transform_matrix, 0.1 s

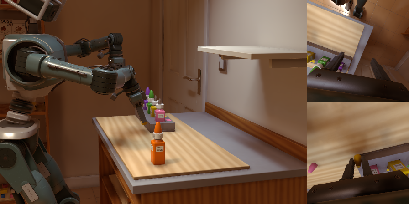R 479 -66 932, 34 5 -94, -10 99 1, 22. L 369 270 1049, 1 -1 -100, -28 96 -1, 80. Base. Camera 358 -1782 1320, 9 98 -18, 100 -10 0
right matrix: -0.936 -0.100 0.338 0.479 -0.090 0.995 0.046 -0.066 -0.341 0.012 -0.940 0.932; gripper: 0.022
left matrix: -0.960 -0.280 0.008 0.369 -0.280 0.960 -0.006 0.270 -0.006 -0.008 -1.000 1.049; gripper: 0.080
base: 0.000 0.000 0.000

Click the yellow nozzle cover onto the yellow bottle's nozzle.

right matrix: -0.936 -0.100 0.336 0.488 -0.090 0.995 0.044 -0.049 -0.339 0.011 -0.941 0.975; gripper: 0.014
left matrix: -0.960 -0.280 0.008 0.369 -0.280 0.960 -0.007 0.271 -0.006 -0.009 -1.000 1.049
